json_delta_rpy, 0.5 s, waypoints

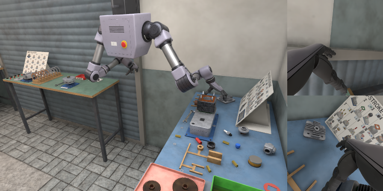R 332 -507 87, -10 12 -99, 45 -88 -15, 96, tips 15 -25 117, 27 119 116, 5 120 117, -17 120 114, -42 114 94. L 344 281 170, 24 63 -74, -96 26 -9, 96, tips 15 12 123, 26 -105 124, 5 -106 125, -16 -106 122, -40 -102 103. Base. Camera -955 -845 707, 72 55 -42, 59 -81 -6

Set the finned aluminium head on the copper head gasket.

{"right": {"position": {"x": 184.8, "y": -44.0, "z": -29.3}, "rotation": {"roll": -6.9, "pitch": -6.0, "yaw": 33.3}, "thumb": {"thumb_x": -0.1, "thumb_y": -1.2, "thumb_z": 0.2}, "index": {"index_x": -0.1, "index_y": 0.2, "index_z": -0.1}, "middle": {"middle_x": 0.0, "middle_y": 0.2, "middle_z": -0.1}, "ring": {"ring_x": 0.5, "ring_y": 0.0, "ring_z": 0.0}, "little": {"little_x": -0.3, "little_y": 0.4, "little_z": -0.4}}, "left": {"position": {"x": 0.2, "y": 0.0, "z": -1.0}}, "base": {"forward": -0.1, "left": -0.1, "turn_left": 0.0}}
